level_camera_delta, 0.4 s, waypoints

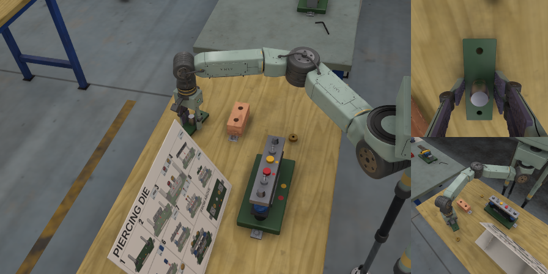R -134 1026 1032, 0 100 0, -83 0 56, 48. Base. Camera 1048, -6 73 68, 100 8 0

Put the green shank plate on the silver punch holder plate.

R539445453500495500490 B500500500
